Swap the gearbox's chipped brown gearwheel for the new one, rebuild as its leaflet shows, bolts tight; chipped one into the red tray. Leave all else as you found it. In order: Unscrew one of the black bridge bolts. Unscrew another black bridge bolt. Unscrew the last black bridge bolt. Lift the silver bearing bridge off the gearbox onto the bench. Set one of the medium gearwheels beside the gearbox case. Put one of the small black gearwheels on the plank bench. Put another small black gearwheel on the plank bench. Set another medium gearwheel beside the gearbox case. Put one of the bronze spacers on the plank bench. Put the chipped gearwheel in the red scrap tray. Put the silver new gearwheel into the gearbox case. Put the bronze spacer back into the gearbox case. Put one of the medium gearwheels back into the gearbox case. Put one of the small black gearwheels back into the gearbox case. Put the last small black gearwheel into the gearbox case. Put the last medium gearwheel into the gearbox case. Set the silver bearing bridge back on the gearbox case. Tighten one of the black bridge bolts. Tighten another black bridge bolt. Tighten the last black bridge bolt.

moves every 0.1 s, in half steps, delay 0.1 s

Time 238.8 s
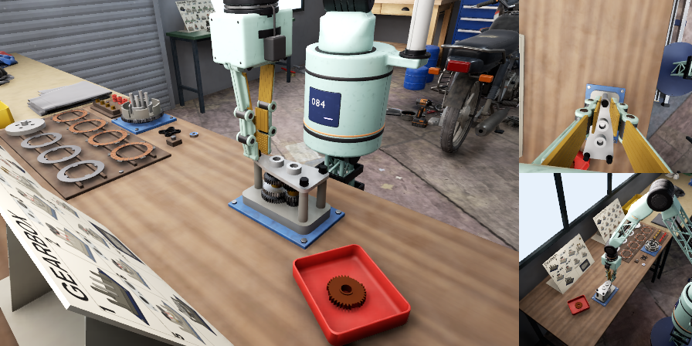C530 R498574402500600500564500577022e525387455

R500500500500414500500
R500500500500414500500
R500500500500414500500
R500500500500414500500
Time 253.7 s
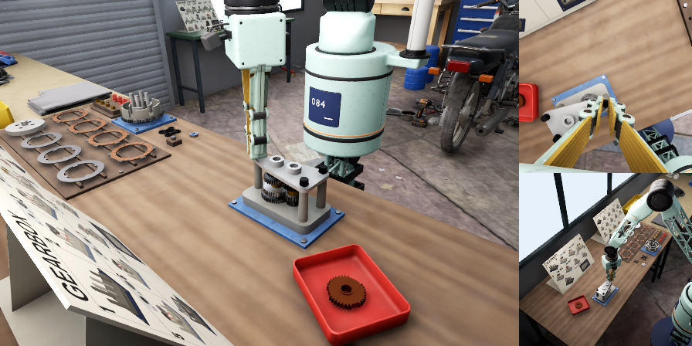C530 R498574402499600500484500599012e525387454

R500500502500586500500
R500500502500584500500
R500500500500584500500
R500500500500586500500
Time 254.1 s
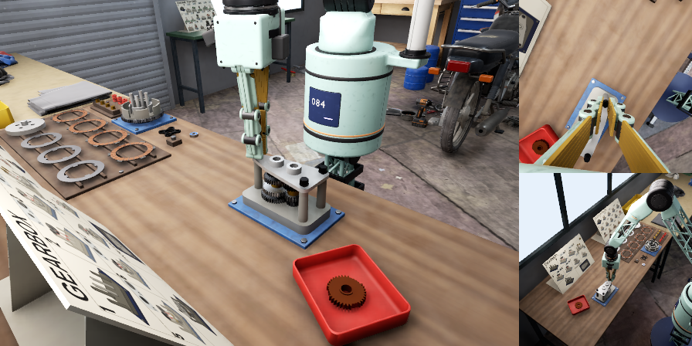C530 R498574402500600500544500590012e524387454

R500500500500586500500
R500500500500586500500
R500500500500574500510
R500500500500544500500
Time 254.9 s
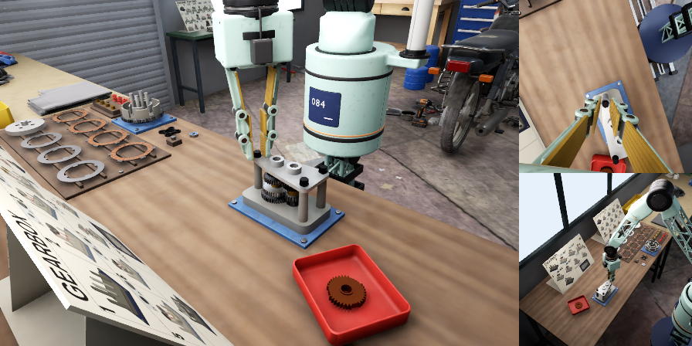C530 R498574402500600500596500529022e525387454

R500500500500430500500
R500500500500416500500
R500500500500414500500
R500500500500414500500
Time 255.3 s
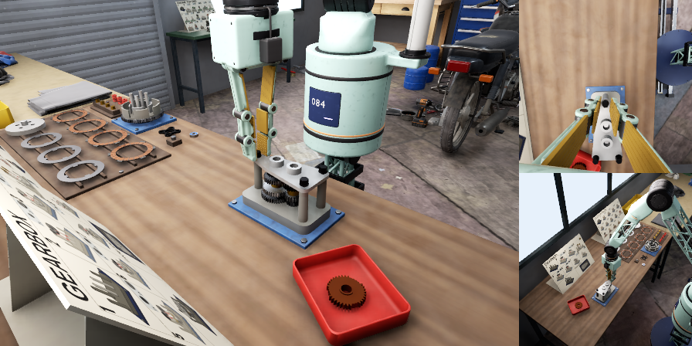C530 R498574402500600500575500566022e525387454

R500500500500414500500
R500500500500414500500
R500500500500414500500
R500500500500414500500
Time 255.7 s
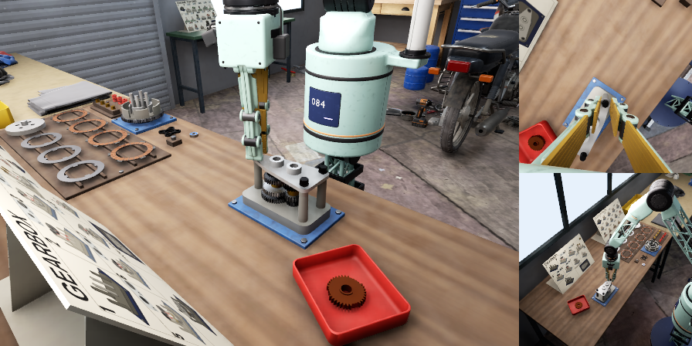C530 R498574402500600500523500597022e525387454

R500500500500414500500
R500500500500414500500
R500500500500414500500
R500500500500416500500
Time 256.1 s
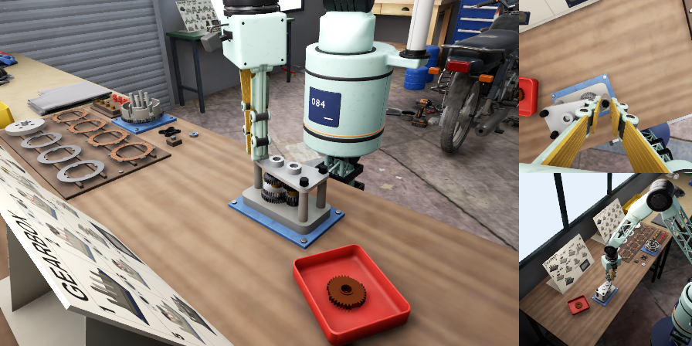C530 R498574402500600500462500592022e525387454

R500500500500416500500
R500500500500414500500
R500500500500414500500
R500500500500414500500
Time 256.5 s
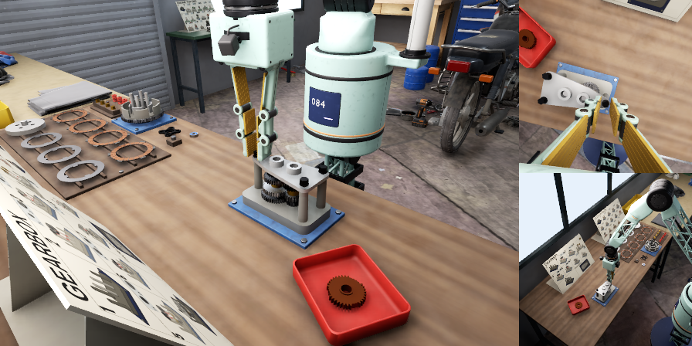C530 R498574402500600500415500553022e524387454

R500500500500414500500
R500500500500414500500
R500500500500416500500
R500500500500416500500
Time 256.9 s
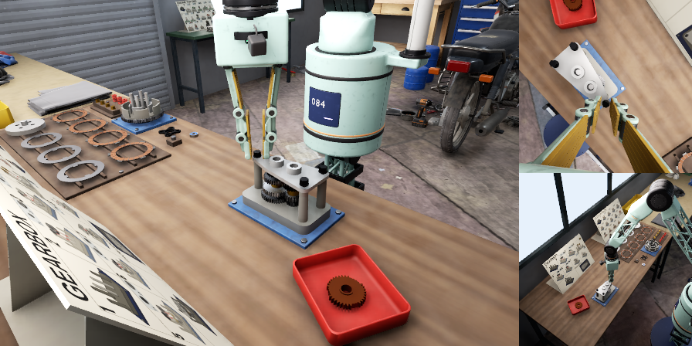C530 R498574402500600500400500494022e524387454

R500500500500414500500
R500500500500414500500
R500500502500414500500
R500500502500414500500
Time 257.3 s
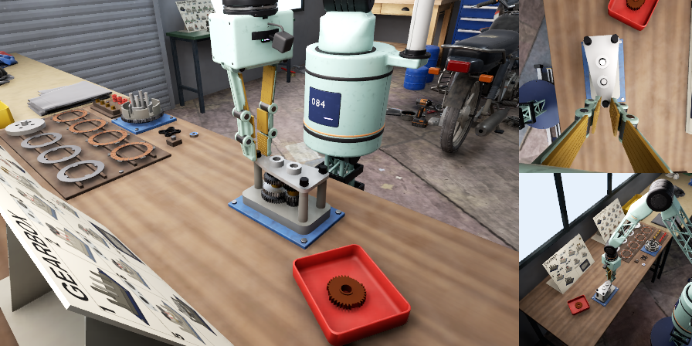C530 R498574402500600500422500437022e524387454

R500500500500414500500
R500500500500416500500
R500500500500416500500
R500500500498414500500
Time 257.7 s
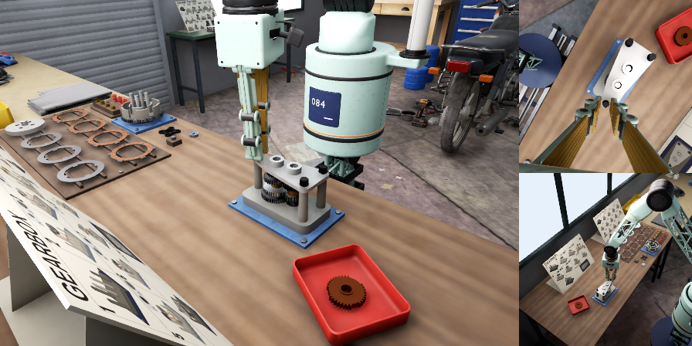C530 R498574402500600500473500404022e525387454

R500500500498414500500
R500500500500416500500
R500500500500416500500
R500500500500414500500
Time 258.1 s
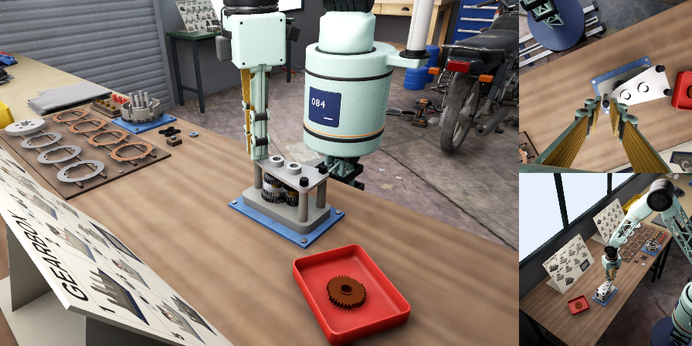C530 R498574402500600500534500406022e525387454

R500500500500430500500
R500500498500462500500
R500500500
hold
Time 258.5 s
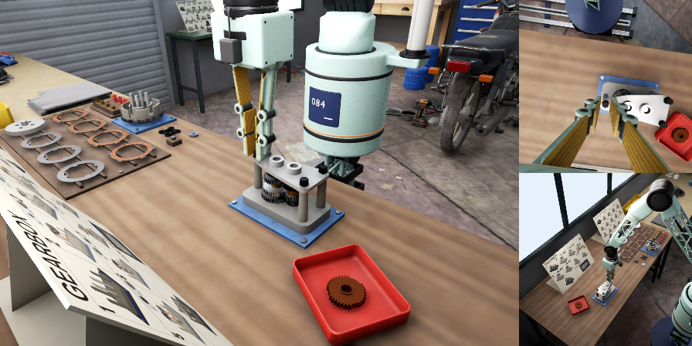C530 R498574402500600500573500432022e525387454

R500500500500502500478
hold
R500500500
hold
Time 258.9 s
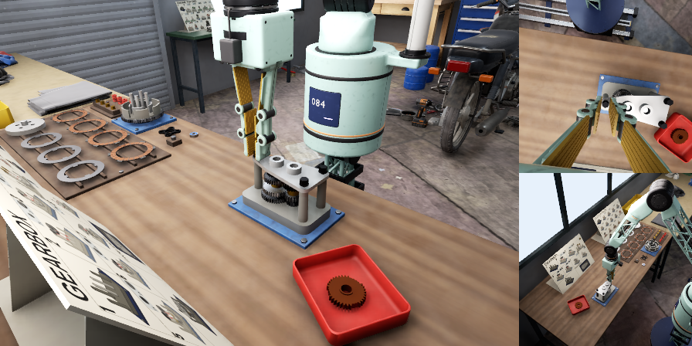C530 R498574402500600500573500432012e525387454

hold
hold
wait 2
R500500500500534500500
R500500500500566500500
